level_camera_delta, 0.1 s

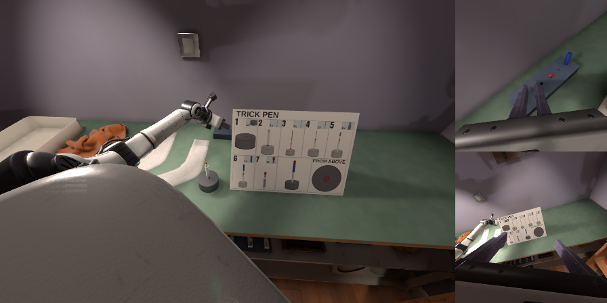R 310 52 21, 3 58 81, 90 33 -27, 128. L -10 491 714, 48 67 57, 77 0 -64, 18. Head 46 43. Camera 556, 0 68 73, 100 0 0

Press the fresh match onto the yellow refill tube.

L505507506500500500500
